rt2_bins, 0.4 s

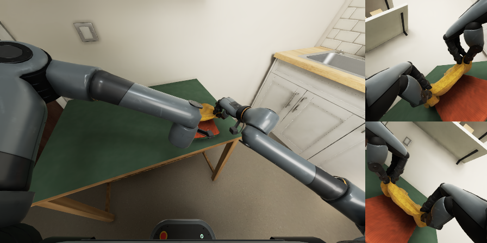R 574 -164 130, 47 23 -85, 77 37 52, 1, tips 14 33 123, 24 48 124, 6 52 125, -13 48 121. L 546 -31 133, 52 -5 -85, -85 5 -53, 0, tips 17 -36 122, 24 -50 125, 6 -49 123, -13 -48 121. Base. Head 0 46. Camera 131 0 524, 70 0 -72, 0 -100 0

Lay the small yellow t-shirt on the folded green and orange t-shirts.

0 114 125 109 128 128 128 255 128 128 128 128 128 128 128 128 128 128 128 128 114 125 110 128 128 128 255 128 128 128 128 128 128 128 128 128 128 128 128 128 128 128 128 128
